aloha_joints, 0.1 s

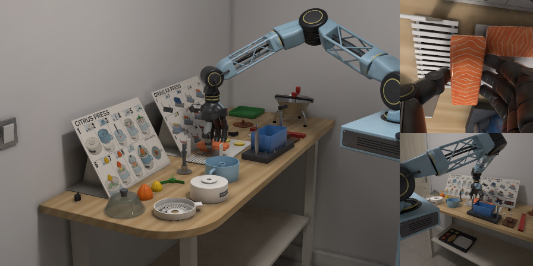R joints 17 67 60 88 116 -64 -52, 773 228 69, 0 -3 -100, 35 -94 3, 48, tips 0 -37 175, 30 34 178, 0 35 178, -30 35 178. Torso joints 585. Base. Camera -857 1964 813, 67 -68 -28, -71 -70 0
[0.295, 1.173, 1.039, 1.538, 2.022, -1.123, -0.904, 0.32, 0.000, -0.037, 0.175, 0.030, 0.034, 0.178, 0.000, 0.035, 0.178, -0.030, 0.035, 0.178, 0.585, 0.000, 0.000, 0.000]

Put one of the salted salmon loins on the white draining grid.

[0.267, 1.172, 1.036, 1.520, 2.033, -1.129, -0.847, 0.22, 0.000, -0.025, 0.173, 0.030, 0.028, 0.177, 0.000, 0.028, 0.177, -0.030, 0.029, 0.177, 0.585, 0.000, 0.000, 0.000]
